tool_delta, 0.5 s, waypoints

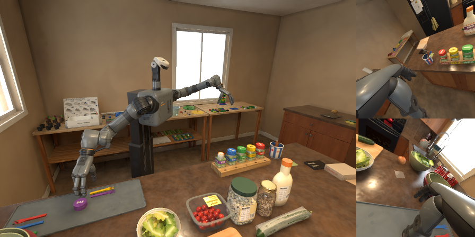R -402 543 643, 2 100 0, -8 0 -100, 80, tips 17 -1 124, 28 95 125, 6 95 124, -13 40 67. L 414 343 1467, 0 100 -1, -92 1 38, 96, tips 17 13 122, 29 -106 123, 6 -107 125, -18 -107 121. Base. Camera 701, 0 32 95, 100 -1 0

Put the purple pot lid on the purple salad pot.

R416476586500499523500t500500500i500500500m500500500r500501499 L500500500 B500500500
